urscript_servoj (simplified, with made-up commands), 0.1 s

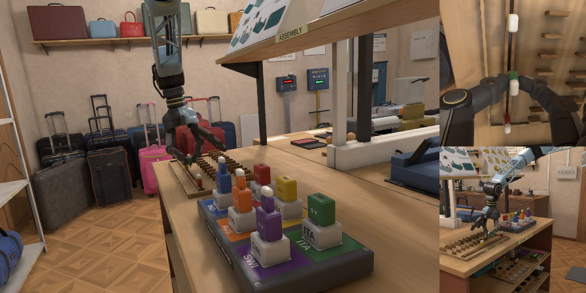R joints 42 94 57 101 71 -58 -93, 695 15 77, 10 -4 -99, 94 -33 11, 5, tips 0 -15 175, 30 118 163, 0 13 177, -30 119 162. Torso joints 879. Camera 247 -771 304, 58 78 -21, 79 -61 -9
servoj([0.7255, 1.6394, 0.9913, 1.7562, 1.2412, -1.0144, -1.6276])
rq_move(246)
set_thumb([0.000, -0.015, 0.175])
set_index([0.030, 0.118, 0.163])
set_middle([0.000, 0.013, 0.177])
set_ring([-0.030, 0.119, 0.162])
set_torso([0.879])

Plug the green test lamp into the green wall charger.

servoj([0.8031, 1.5964, 1.0045, 1.8027, 1.2714, -1.0185, -1.6829])
rq_move(255)
set_thumb([0.000, 0.021, 0.152])
set_index([0.030, 0.110, 0.168])
set_middle([0.000, -0.040, 0.137])
set_ring([-0.030, 0.111, 0.168])
